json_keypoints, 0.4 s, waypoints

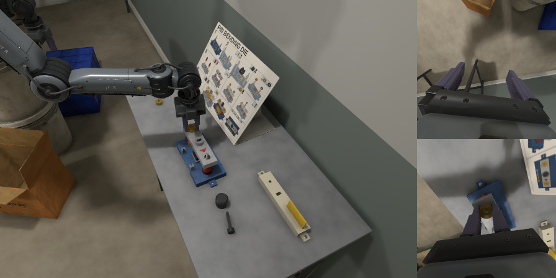R 492 -433 117, 0 1 -100, 93 -36 0, 28. L 151 220 153, 0 0 -100, 48 88 0, 94. Base. Camera 215 -1030 818, 32 56 -76, 86 -51 -1
{"right": {"points": [492.1, -433.7, 236.6, 469.9, -424.5, 116.6, 514.4, -441.5, 116.5]}, "left": {"points": [150.9, 220.2, 273.0, 177.9, 270.4, 153.1, 123.6, 170.2, 153.0]}, "base": [0.0, 0.0, 0.000]}

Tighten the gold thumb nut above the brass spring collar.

{"right": {"points": [492.6, -432.7, 236.6, 465.3, -422.4, 116.7, 519.0, -443.4, 116.5]}, "left": {"points": [150.6, 220.2, 273.0, 177.6, 270.4, 153.0, 123.3, 170.2, 153.0]}, "base": [0.1, 0.0, 0.000]}
